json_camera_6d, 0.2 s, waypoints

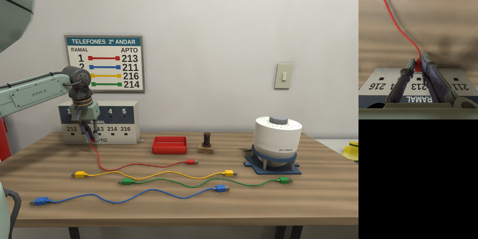R -346 70 769, -1 86 52, -100 0 -2, 16. Base. Camera 362, 1 -96 -29
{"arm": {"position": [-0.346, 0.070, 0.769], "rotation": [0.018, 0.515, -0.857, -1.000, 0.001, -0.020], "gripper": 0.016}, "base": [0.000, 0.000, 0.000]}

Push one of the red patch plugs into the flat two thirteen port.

{"arm": {"position": [-0.347, 0.069, 0.773], "rotation": [0.020, 0.518, -0.855, -1.000, 0.001, -0.023], "gripper": 0.000}, "base": [-0.001, -0.001, 0.000]}
